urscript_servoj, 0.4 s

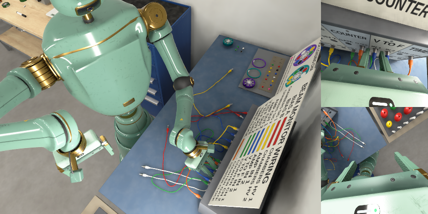R joints 119 48 -100 109 -109 115 -159, 420 -223 405, 0 0 -100, 0 -100 0, 110. L joints 39 5 -42 79 20 -100 -89, 593 123 132, 62 26 -74, 37 -93 -1, 28. Torso joints 430. Base. Camera 749 -115 993, -52 23 -82, 55 83 -11
servoj([2.0857, 0.8451, -1.7509, 1.8970, -1.8955, 1.9992, -2.7682]) # right
rq_move(0) # right
servoj([0.6725, 0.0832, -0.7361, 1.3849, 0.3496, -1.7408, -1.5450]) # left
rq_move(191) # left
set_torso([0.430])
set_base([0.000, 0.000, 0.0000])

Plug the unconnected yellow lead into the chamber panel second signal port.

servoj([2.0863, 0.8468, -1.7505, 1.8996, -1.8956, 1.9993, -2.7671]) # right
servoj([0.6408, 0.0596, -0.7062, 1.4644, 0.3511, -1.8466, -1.5102]) # left
